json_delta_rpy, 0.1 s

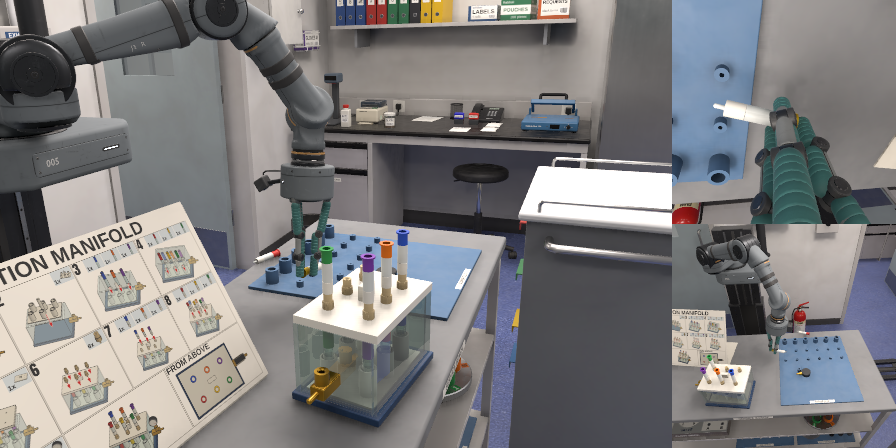R 485 224 78, -1 -14 -99, 80 -59 8, 18. Base. Camera 967 -698 509, -39 87 -31, 92 40 -3

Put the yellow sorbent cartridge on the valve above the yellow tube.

{"arm": {"position": {"x": 7.4, "y": -9.2, "z": 7.4}, "rotation": {"roll": -3.7, "pitch": 0.0, "yaw": 1.9}, "grip": 0.00}}
